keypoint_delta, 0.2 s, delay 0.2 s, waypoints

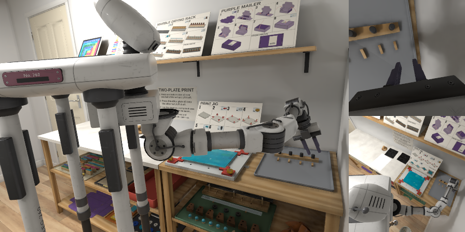R 604 429 925, 34 92 -17, 79 -38 -47, 30. Base. Camera 1326, -2 23 97, 100 7 0

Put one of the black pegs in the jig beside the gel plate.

R499501557471504517474517513 B500501500
